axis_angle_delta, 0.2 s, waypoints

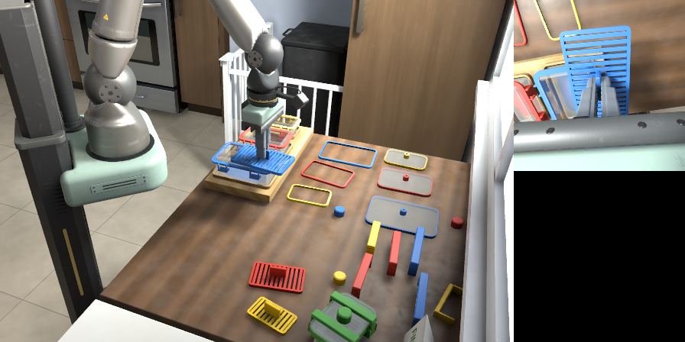R 323 -237 136, 0 -1 -100, -76 -65 1, 5. Base. Camera -36 -1087 686, 31 78 -55, 93 -37 1

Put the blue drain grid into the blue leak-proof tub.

position: -0.2 5.6 -0.6; rotation: 0.13 -0.05 0.99 3.5; gripper: 0.0
base: 0.0 0.0 0.0
